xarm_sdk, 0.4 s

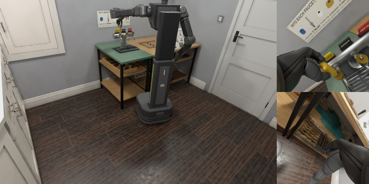R 164 -299 660, -7 -18 -98, 99 13 -10, 81, tips 13 -10 103, 18 89 104, 3 90 105, -11 90 102, -24 88 86. L 578 350 1084, -1 0 -100, -92 -39 0, 24, tips 13 -19 105, 20 -55 106, 5 -55 106, -8 -34 55, -18 -33 50. Base. Camera -1615 747 1515, 80 -25 -55, -27 -96 5
right.set_servo_cartesian([163.7, -299.1, 659.7, -174.3, 9.9, 98.7])
right.set_gripper_position(850)
right.move_thumb(12.6, -10.4, 103.3)
right.move_index(17.7, 89.0, 104.2)
right.move_middle(3.4, 89.7, 105.3)
right.move_ring(-10.5, 90.0, 102.2)
right.move_little(-23.6, 87.9, 85.7)
left.set_servo_cartesian([578.3, 350.1, 1084.4, 179.7, 0.2, -66.9])
left.set_gripper_position(253)
left.move_thumb(13.0, -18.7, 105.2)
left.move_index(20.1, -55.3, 106.4)
left.move_middle(5.2, -55.3, 105.7)
left.move_ring(-8.0, -34.0, 55.4)
left.move_little(-17.7, -32.5, 50.1)
base.move(0.0, 0.0, 0.0)

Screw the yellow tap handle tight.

right.set_servo_cartesian([163.3, -298.9, 659.9, -174.3, 9.9, 98.7])
right.move_thumb(12.5, -10.3, 103.3)
right.move_index(17.8, 89.0, 104.3)
right.move_middle(3.3, 89.6, 105.3)
right.move_ring(-10.6, 89.9, 102.2)
right.move_little(-23.7, 87.8, 85.8)
left.set_servo_cartesian([575.4, 351.4, 1083.4, 179.4, -0.3, -121.7])
left.set_gripper_position(71)
left.move_thumb(15.1, -44.7, 97.0)
left.move_index(17.9, -43.1, 101.9)
left.move_middle(5.2, -46.9, 101.7)
left.move_ring(-8.0, -34.0, 52.4)
left.move_little(-16.8, -32.6, 47.2)
base.move(0.0, -0.1, 0.0)
